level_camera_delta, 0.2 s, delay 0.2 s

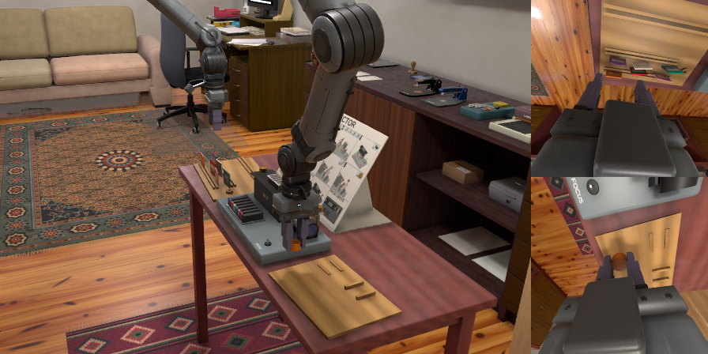R 72 624 1089, 0 100 -1, 92 0 39, 26. L -168 547 1760, 0 100 0, 29 0 -96, 59. Base. Camera 718, 0 39 92, 100 -1 0

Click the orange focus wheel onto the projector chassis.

R452496574500500500474 L500500500 B500500500
